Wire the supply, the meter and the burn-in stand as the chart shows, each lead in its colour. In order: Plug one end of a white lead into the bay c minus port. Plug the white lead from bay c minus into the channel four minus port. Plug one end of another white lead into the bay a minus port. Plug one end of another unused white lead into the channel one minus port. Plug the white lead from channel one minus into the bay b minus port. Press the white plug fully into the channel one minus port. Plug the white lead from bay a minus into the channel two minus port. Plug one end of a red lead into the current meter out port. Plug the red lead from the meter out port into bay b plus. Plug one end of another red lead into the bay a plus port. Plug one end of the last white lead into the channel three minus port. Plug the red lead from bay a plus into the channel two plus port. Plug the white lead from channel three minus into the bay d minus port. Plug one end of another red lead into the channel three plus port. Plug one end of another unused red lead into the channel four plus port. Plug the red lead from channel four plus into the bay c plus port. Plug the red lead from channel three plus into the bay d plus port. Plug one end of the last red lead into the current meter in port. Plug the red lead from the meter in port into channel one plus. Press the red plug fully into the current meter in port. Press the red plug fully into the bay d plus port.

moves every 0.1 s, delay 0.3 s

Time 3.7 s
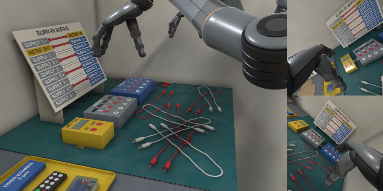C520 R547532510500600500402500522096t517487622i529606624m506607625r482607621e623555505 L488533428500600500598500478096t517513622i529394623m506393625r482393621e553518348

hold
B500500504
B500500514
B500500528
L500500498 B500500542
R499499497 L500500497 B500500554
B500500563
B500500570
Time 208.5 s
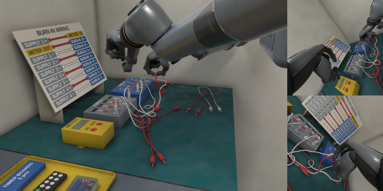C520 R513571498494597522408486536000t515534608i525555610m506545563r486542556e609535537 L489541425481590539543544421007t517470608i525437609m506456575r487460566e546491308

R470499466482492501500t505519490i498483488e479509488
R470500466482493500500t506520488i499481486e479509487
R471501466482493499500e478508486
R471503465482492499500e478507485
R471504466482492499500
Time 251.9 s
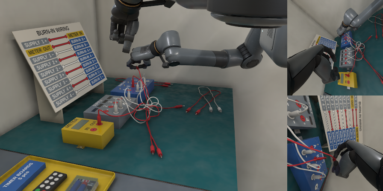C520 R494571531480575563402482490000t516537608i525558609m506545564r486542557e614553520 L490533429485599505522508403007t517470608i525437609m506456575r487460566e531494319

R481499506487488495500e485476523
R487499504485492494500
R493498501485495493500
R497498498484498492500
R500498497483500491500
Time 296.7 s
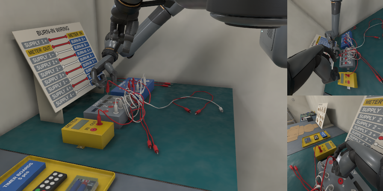C520 R473580474540574446413513453000t517536608i525557609m506545562r486543555e550497514 L490533429485599505522508403007t517470608i525437609m506456575r487460566e531494319

R500502501e500505500
Re501501501
hold
R500500500
hold
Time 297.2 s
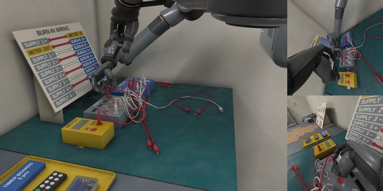C520 R473583474541572444413513452000t518536608i525557609m506545563r486544556e550504513 L490533429485599505522508403007t517470608i525437609m506456575r487460566e531494319

R501501500500500499500t503512493i499490494r500499500
R503503499499500499500
R504505498497500499500t502511494i499491495
R504506499496500499500t503510494
R504507499497500499500
R504507499498500498500
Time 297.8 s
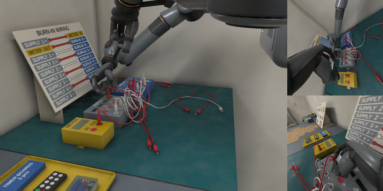C520 R474584473542570443413513452000t517536608i525558609m506545563r486543556e551506513 L490533429485599505522508403007t517470608i525437609m506456575r487460566e531494319

R503506499498500499500
R501505499
R501505500
R500504500
R500504500
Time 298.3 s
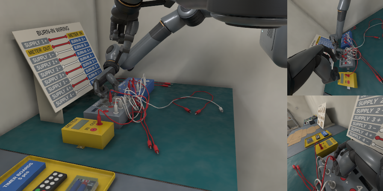C520 R475587473543567440413512451000t517536608i525557609m506545563r486543556e551510512 L490533429485599505522508403007t517470608i525437609m506456575r487460566e531494319

R500504500
R500504500
R500504500
R500504500t502511494
R501504501t502513493i499489493
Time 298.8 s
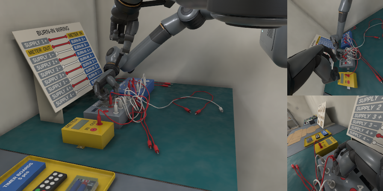C520 R475589473543567440413512451000t518536608i525557609m506545563r486543556e551513510 L490533429485599505522508403007t517470608i525437609m506456575r487460566e531494319

Rt502515492i499487492
Rt503517491i499486491
Rt504518489i499484489
R500501500t505520488i499483488
hold
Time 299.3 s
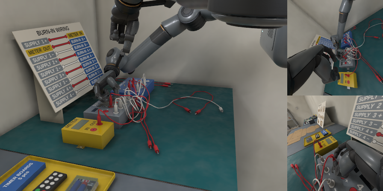C520 R475590473543567440413512451000t517536608i525557609m506545563r486543556e551514510 L490533429485599505522508403007t517470608i525437609m506456575r487460566e531494319

Rt503515492i499486492
R500500500503500500500t501505498i500495498
R500498499507500502500t500499500i500501500
R500495500511500506500t500498500e504475520
R500493499512500509500t500498500i500503500e507470521
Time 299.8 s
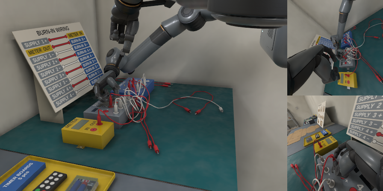C520 R475590473543568441413513452000t517536608i525557609m506545563r486543556e551513510 L490533429485599505522508403007t517470608i525437609m506456575r487460566e531494319

R500492499513500511500t500498500e508470519
R501492498513500511500e508472516
R501492498513501511500m500499504r500499503
R501493498513500511500m500498507r500498506
R501494499514500511500m500498507r500497507
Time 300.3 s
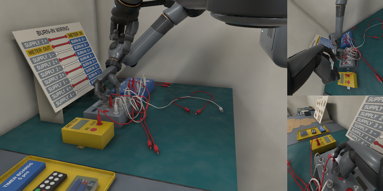C520 R475588473530585458412509454003t517533608i525560609m506545563r486543556e554498520 L490533429485599505522508403007t517470608i525437609m506456575r487460566e531494319

R501495499514500510500m500500506r500499506
R501496498513500510500m500501505r500500504
R501498498513500511500r500500503
R501499499513500511500m500500502
R501499499511500509500r500500501
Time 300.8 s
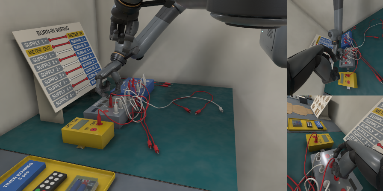C520 R475586473511597481411501455003t517532608i525560609m506544573r487540565e557487524 L490533429485599505522508403007t517470608i525437609m506456575r487460566e531494319

R501500499507500506500
hold
R500500500501500500500
R500500500501500500500
hold
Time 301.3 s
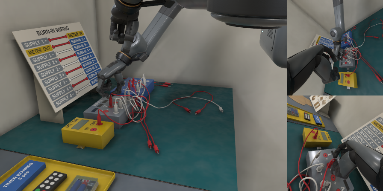C520 R474585473497600496411496455003t517532608i525560609m506544575r487540567e557482523 L490533429485599505522508403007t517470608i525437609m506456575r487460566e531494319

R501500500
Rt501503500i500497500
R501500500t501503499i500497499
R502500500t502510495i499490494m500500498r500500498
R502501500t500501499i500498499m500500501r500501500
